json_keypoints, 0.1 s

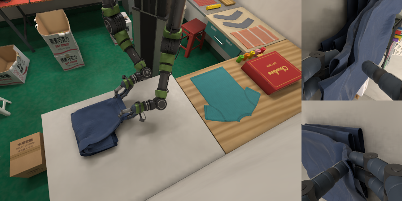R 394 37 61, 67 -32 -66, -54 40 -74, 0, tips 0 -10 146, 12 5 147, -12 6 147. L 497 148 69, 60 -62 -50, 41 -30 86, 28, tips 0 22 145, 12 -23 147, -12 -23 147. Base. Camera 733 429 865, -46 -20 -87, -48 87 5
{"right": {"points": [313.3, 76.1, 140.8, 399.6, 33.3, 68.6, 388.9, 41.3, 53.7], "thumb": [0.0, -10.3, 146.1], "index": [11.5, 5.5, 146.9], "middle": [-11.5, 6.4, 147.4]}, "left": {"points": [425.1, 222.6, 129.6, 507.0, 141.0, 89.6, 487.6, 155.5, 48.6], "thumb": [0.0, 21.7, 145.1], "index": [11.5, -22.9, 146.5], "middle": [-11.5, -23.1, 146.6]}, "base": [0.0, 0.0, 0.000]}

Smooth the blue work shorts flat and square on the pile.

{"right": {"thumb": [0.0, 22.2, 125.2], "index": [11.5, -19.2, 132.2], "middle": [-11.5, -20.7, 132.6]}, "left": {"points": [428.2, 219.8, 132.9, 505.2, 141.7, 80.8, 487.9, 154.5, 49.7], "thumb": [0.0, 16.9, 144.1], "index": [11.5, -18.5, 145.5], "middle": [-11.5, -18.7, 145.6]}, "base": [0.1, -0.1, 0.000]}
